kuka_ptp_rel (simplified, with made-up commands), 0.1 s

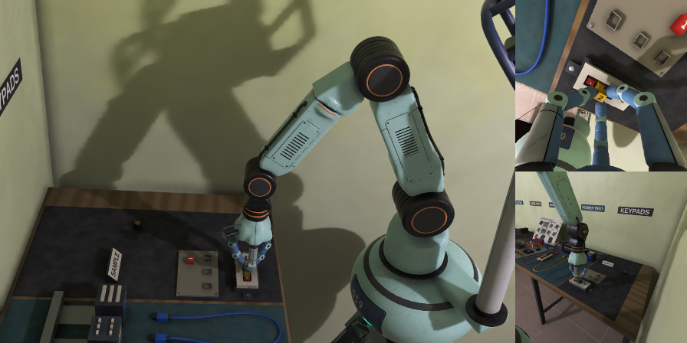R joints 21 15 128 6 29 83, 331 -133 905, 0 0 -100, -33 -95 0, 18, tips 0 -17 146, 15 9 146, -14 8 147. Torso joints 266. Base. Camera 841 827 1883, -39 -74 -55, -91 40 11

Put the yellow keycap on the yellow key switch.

GRIP(3.2)
